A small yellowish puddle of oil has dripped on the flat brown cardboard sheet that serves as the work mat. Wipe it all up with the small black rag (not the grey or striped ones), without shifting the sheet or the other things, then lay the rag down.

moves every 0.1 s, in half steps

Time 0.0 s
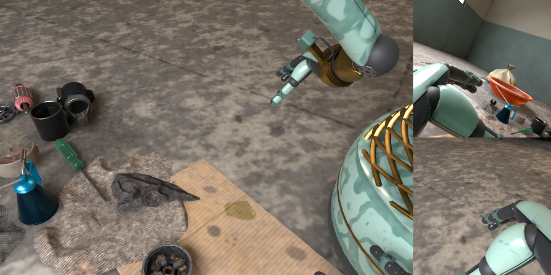C542 R532589383437576515528505596081t513490603i518589604m503590605e522515354 L538588295447518583584525548080t513510603i518411604m503411605e571546241

hold
R500506500 L500506500
R500520500e500520500 L500520500e500520500
R501536502e500536500 L501534502e500536500
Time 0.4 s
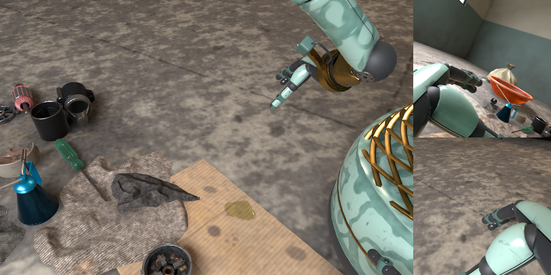C542 R532592383437576515528505596081t513490603i518589604m503590605e522517354 L538592295447517583584525548080t513510603i518411604m503411605e571548241

R501546502e500546500 L501544502e499544503
R500548500e500548500 L500548500e499546504
R502542499e500542500 L502544499e500542500
R502530499e501530502 L500528500e500532494
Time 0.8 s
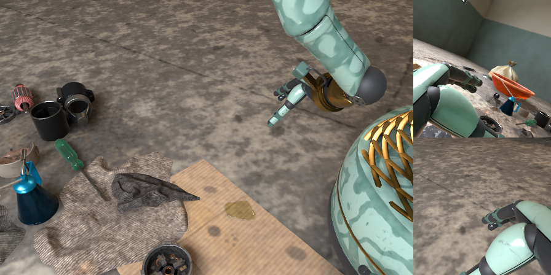C542 R532601383437576515528505596081t513490603i518589604m503590605e522527354 L538601295447517583584525548080t513510603i518411604m503411605e571558241

L500510500
hold
hold
hold
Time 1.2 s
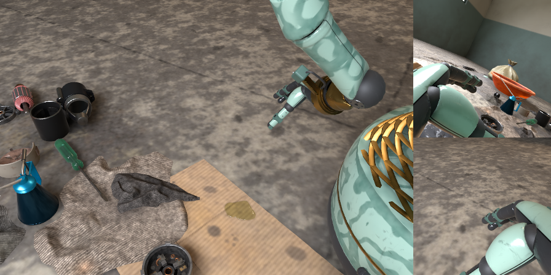C542 R532602383437576515528505596081t513490603i518589604m503590605e522528354 L538602295447518583584525548080t513510603i518411604m503411605e571560241

hold
R473508494501486497500t500504501i500495501m500495500
R448514487504472494500
R439516486506466494500t500504501i500494501m500495500
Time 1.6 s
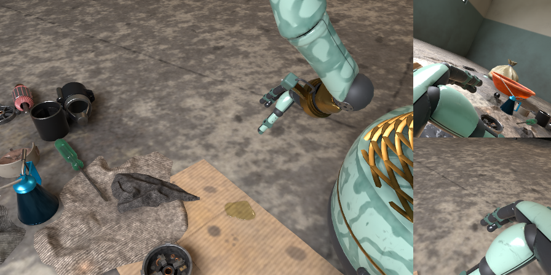C542 R525604381438578508515502599079t513493604i518584605m503585605e522527354 L538602295447518583584525548080t513510603i518411604m503411605e571560241

R439516486506466494500t500506500i500495500m500495500
R439516486506466492500m500495500
R439516486506466492500t500506501i500498500m500498500
R438516484504466494500t500517501i500489501m500494500
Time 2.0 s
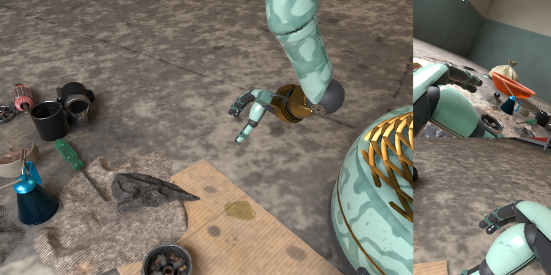C542 R511608378442581497490497599068t513500605i518579605m503581605e522526354 L538602295447518583584525548080t513510603i518411604m503411605e571560241

R438516484504466494500t500501500i500499500m500499500
R439516486504466494500t500497499i500502499
R439514486506466494500
R438514484506466494500i500503500
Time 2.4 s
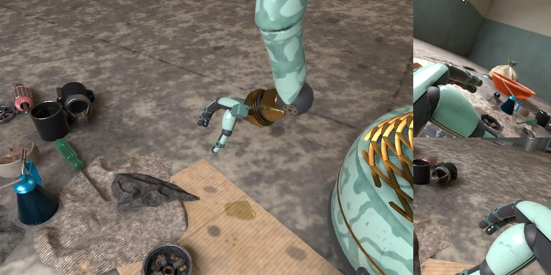C542 R498611374448585486465493593067t513500605i518579605m503580605e522525354 L538602295447518583584525548080t513510603i518411604m503411605e571560241

R438516484504466494500i500501500
R439516486504468494500
R439516486506468494500
R439516486506466492500
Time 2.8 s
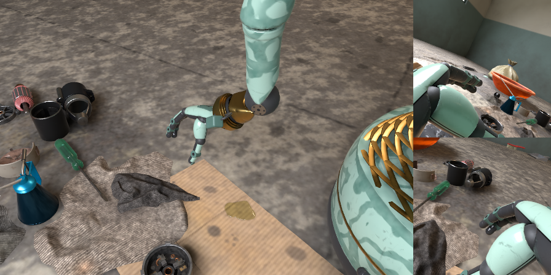C542 R484615371458588478442492581068t513499604i518580605m503580605e521527356 L538602295447518583584525548080t513510603i518411604m503411605e571560241

R438516484504466492500
R438514484504468494500
R441514487504470494500
R464510493503480497500
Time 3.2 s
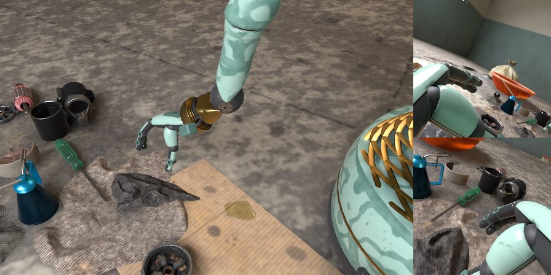C542 R472618367468591473424493565068t513499604i518580605m503580605e520530360 L538602295447518583584525548080t513510603i518411604m503411605e571560241

hold
hold
hold
R485536486t500505500i500495500m500496500
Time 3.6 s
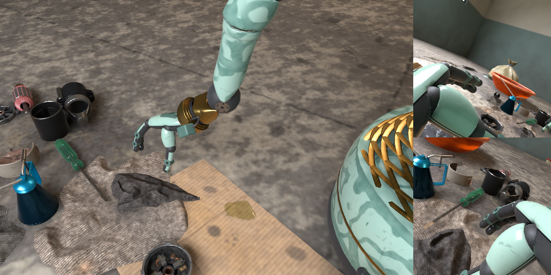C542 R471619367468591473424492564068t513499604i518580605m503580605e520531361 L538602295447518583584525548080t513510603i518411604m503411605e571560241

R471568476t500506500i500494500m500495500
R476568476i500494500m500495500
R484552484t500505500i500494500m500495500
R491536490t500505500i500494500m500495500
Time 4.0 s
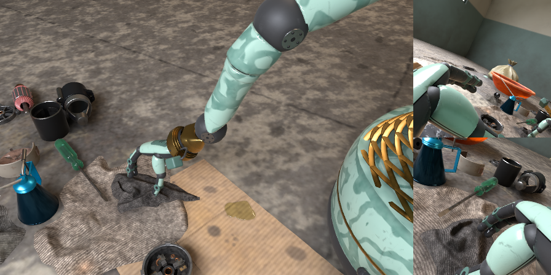C542 R466633363468591473424493564054t513506604i518572605m504573605e524547359 L538602295447518583584525548080t513510603i518411604m503411605e571560241

R496524495t500505500i500494500m500495500
R499514498t500505500i500495500m500495500
R499508498t500505500i500495500m500495500
R500504500t500505500i500495500m500495500
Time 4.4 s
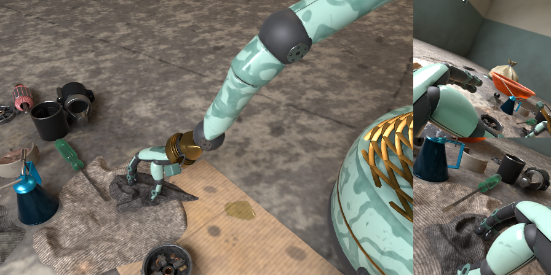C542 R465635362468591473424493564043t513510604i518565605m504567605e526552360 L538602295447517583584525548080t513510603i518411604m503411605e571560241

R503504501i500495500m500495500
Rt499504500i500495500m500495500
Rt499505500i500495500m500495500
Ri500495500m500495500
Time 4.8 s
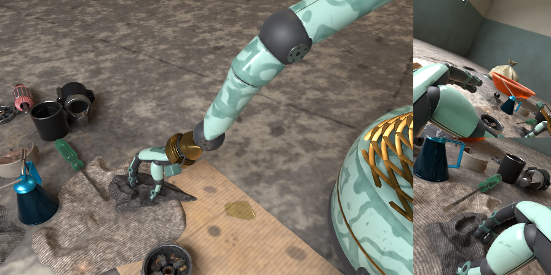C542 R465635362468591472424493564035t514513604i518559605m504561605e526553360 L538602295447518583584525548080t513510603i518411604m503411605e571560241

Rt499505500i500495500m500495500
Rt499505500i500495500m500495500
Rt498505500i500495500m500495500
Rt498505500i500495500m500495500
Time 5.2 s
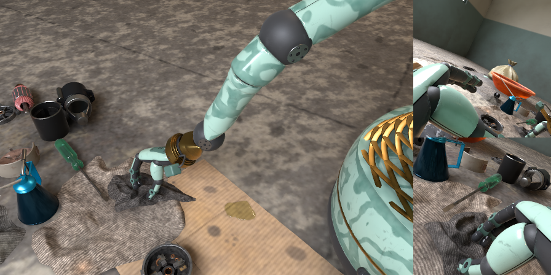C542 R465635362468591472424493564025t515516605i518553605m504556605e526553360 L538602295447518583584525548080t513510603i518411604m503411605e571560241

Rt498505500i500495500m500495500
Rt498506500i500495500m500495500
Rt498506500i500495500m500494500
Rt498507500i500495500m500494500
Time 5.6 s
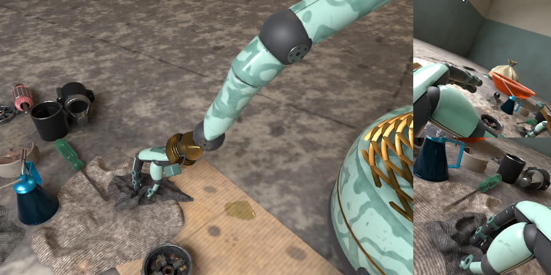C542 R465635362468591472424493564015t515521605i518548606m504550606e526553360 L538602295447518583584525548080t513510603i518411604m503411605e571560241

Rt498507500i500494500m500494500
Rt498507499i500494499m500494499
Rt498508499i500494498m500494499
Rt498507499i500494498m500494499
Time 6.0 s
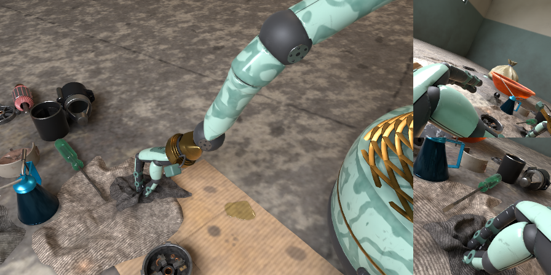C542 R465635362468591473424493564003t514527605i518541605m504544606e526553360 L538602295447518583584525548080t513510603i518411604m503411605e571560241

Rt498506500m500494500
Rt499506500i500498500m500494499
Rt499504499i500501500m500497498
Rt501520493i498490496m501491495
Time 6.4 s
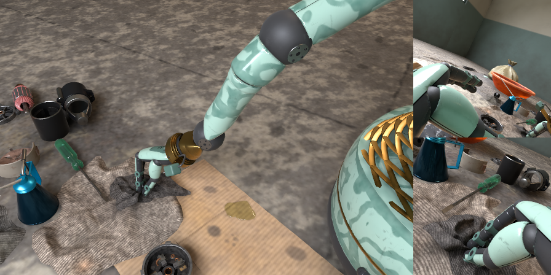C542 R465635362468591473424492564001t514528606i518540605m503543607e526553360 L538602295447518583584525548080t513510603i518411604m503411605e571560241

Rt503534483i497480489m501485492
Rt505542474i497474483m501482489
hold
hold
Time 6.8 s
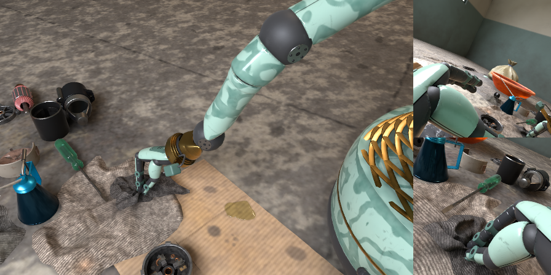C542 R465635362468591473424492564000t513531605i518540605m504541606e526553360 L538602295447518583584525548080t513510603i518411604m503411605e571560241

R504492501m501484490
R504476501i496475484
R504460499
R508454498e486448483
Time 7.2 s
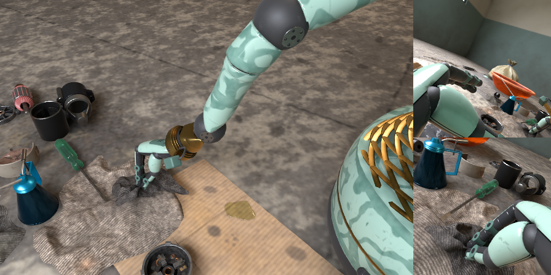C542 R466629362468591473424492564000t514531605i518540605m503540606e524546359 L538602295447518583584525548080t513510603i518411604m503411605e571560241

R506470498i496474483m502484490
hold
hold
R503500501
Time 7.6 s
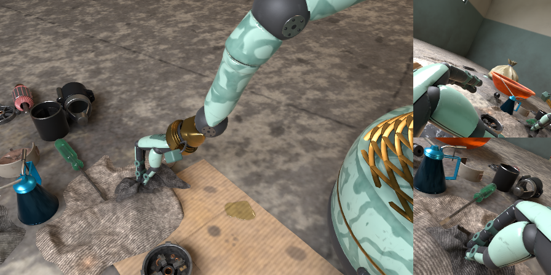C542 R466627362468591473424492564000t514531605i518540605m503539606e523542357 L538602295447518583584525548080t513510603i518411604m503411605e571560241

hold
hold
hold
hold
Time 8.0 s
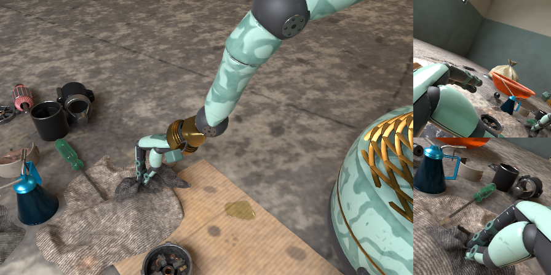C542 R466627362468591473424492564000t514531605i518540605m503539606e523542357 L538602295447518583584525548080t513510603i518411604m503411605e571560241

R496524501
R492546502
R495542504
R500528500t505540475
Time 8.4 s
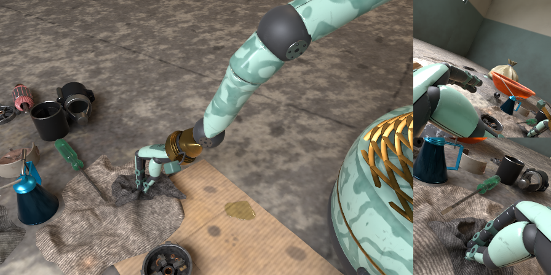C542 R465634362468591473424493564000t514531605i518540605m503539606e525551359 L538602295447518583584525548080t513510603i518411604m503411605e571560241

hold
R504506499
hold
hold
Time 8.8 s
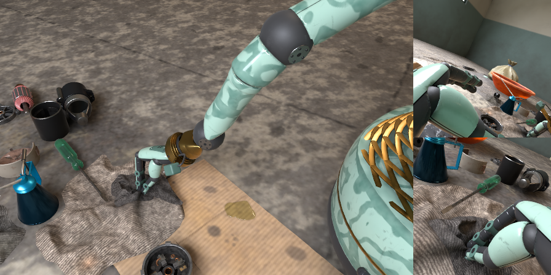C542 R465635362468591473424492564000t514531605i518540605m503539606e526553359 L538602295447517583584525548080t513510603i518411604m503411605e571560241

hold
hold
Rt503529485i498485492m501495496
Rt500501498i500510501m500517501
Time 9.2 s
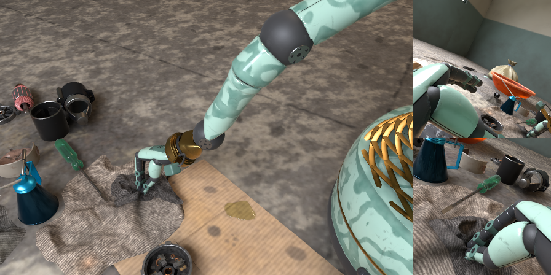C542 R465635362468591473424492564000t514531605i518541605m503541606e526553359 L538602295447518583584525548080t513510603i518411604m503411605e571560241

Rt499477500i500528502m500531501
Rt499471500i500530501m500534500
Rt499467499i500527499m501524498
Rt498474497i500514498m501510498
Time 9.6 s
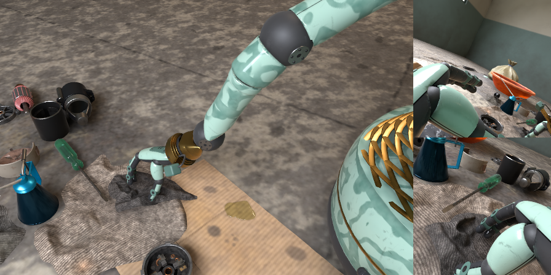C542 R465635362468591473424492564055t515506605i518572606m503575605e526553359 L538602295447517583584525548080t513510603i518411604m503411605e571560241

Rt498481496i500505499m500502499
Rt499488497
Rt498497500i500499500
Rt499516503i500493500m500496500
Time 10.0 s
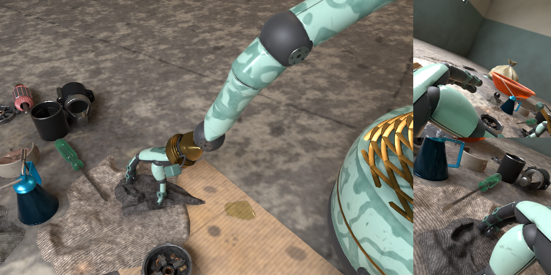C542 R465636362468591473424493564069t514493602i518574605m503575605e526553359 L538602295447518583584525548080t513510603i518411604m503411605e571560241

Rt500529502i499486499m500493499
Rt500536499i499482498m500491499
Rt498501500i500507500m500503500
Rt497488500
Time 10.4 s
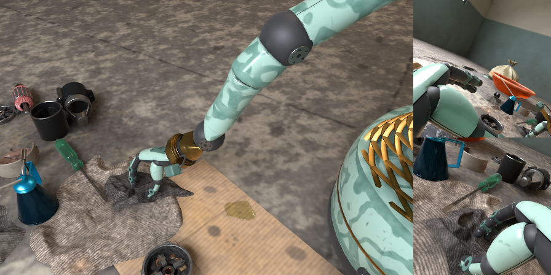C542 R465635362468591473424493564039t515517604i517566605m503571605e526553359 L538602295447518583584525548080t513510603i518411604m503411605e571560241

Rt497480500m500506501
Rt497484499
Rt497488498i500501500
Rt496491499
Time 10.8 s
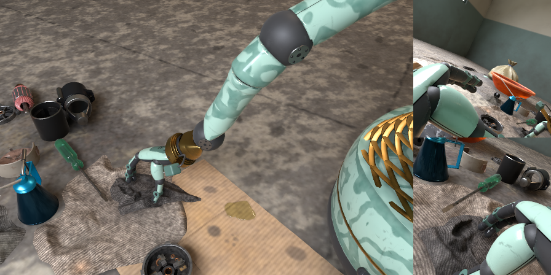C542 R465635362468591472424493564062t514500604i518575605m503575605e526553359 L538602295447518583584525548080t513510603i518411604m503411605e571560241

R503502501
R503498501t496497500
R503494501t497499500
R502490499t497502500
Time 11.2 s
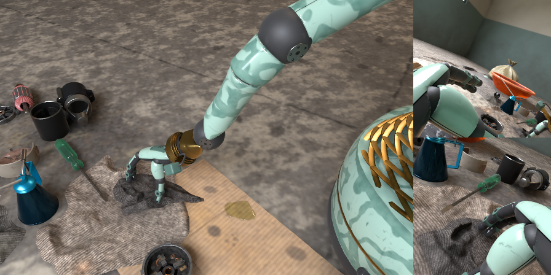C542 R465635362468591473424493564065t511497604i518575605m503575605e526552359 L538602295447518583584525548080t513510603i518411604m503411605e571560241

R502486499t499504500
R500484500t502506500
hold
R500496500
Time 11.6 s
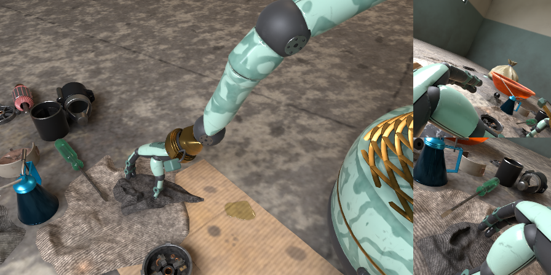C542 R465632362468591473424493564059t512503604i518575605m503575605e525549358 L538602295447518583584525548080t513510603i518411604m503411605e571560241

hold
hold
R507502496t500505500i500497500m500497500
R512504492t500507501i500495500m500495500
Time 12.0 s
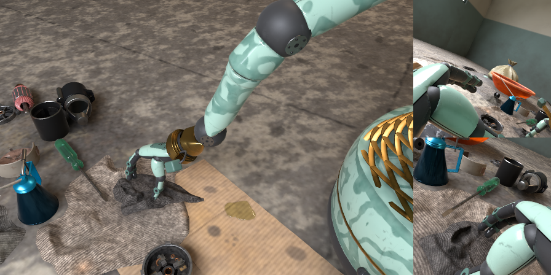C542 R466633361468591473424493564055t512505604i518573605m503573605e525548358 L538602295447518583584525548080t513510603i518411604m503411605e571560241

R512508492m500495500
R508512493t500505500i500495500m500495500
R505510496t500504500i500495500m500495500
R502506499i500495500m500495500
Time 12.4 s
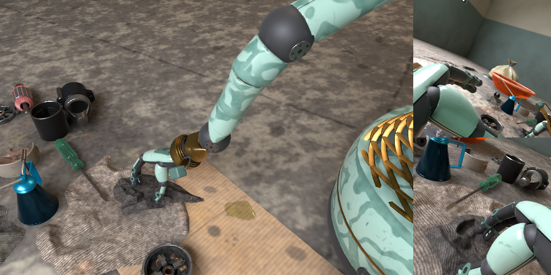C542 R467635360468591473424493564043t513512605i518567605m503567605e526550357 L538602295447518583584525548080t513510603i518411604m503411605e571560241

R500504500t500504500i500495500m500495500
Rt500504500i500495500m500495500
Rt500504500i500495500m500495500
Rt500504500i500495500m500495500
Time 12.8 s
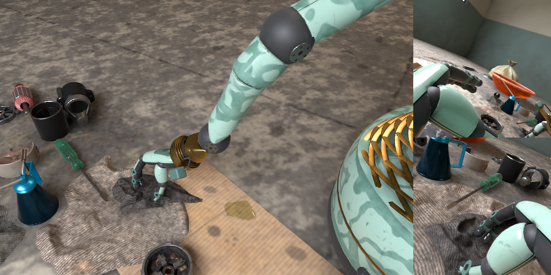C542 R467635360468591473424493564033t513515605i518561605m503561605e526551357 L538602295447518583584525548080t513510603i518411604m503411605e571560241

Rt500505500i500495500m500495500
Rt500505500i500495500m500495500
Rt500505500i500495500m500495500
Rt500505500i500495500m500495500
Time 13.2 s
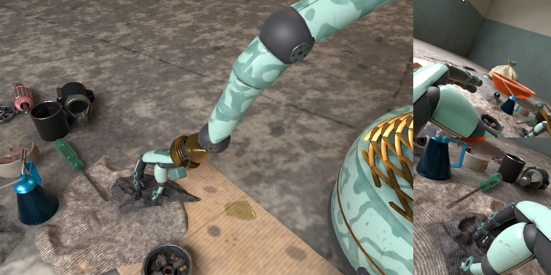C542 R467635360468591473424493564023t513520605i517555605m503555605e526551357 L538602295447518583584525548080t513510603i518411604m503411605e571560241

Rt500506500i500494500m500495500
Rt500506500i500494500m500495500
Rt499506500i500494500m500494500
Rt499506499i500494499m500493499
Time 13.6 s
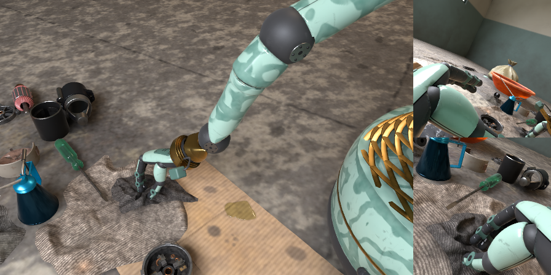C542 R467635360468591473424492564012t513525605i518549606m503552607e526551357 L538602295447518583584525548080t513510603i518411604m503411605e571560241

Rt500507500i500494500m500492499
Rt500507500i500494500m500498499
Ri500494499
Rt500507499i500493498
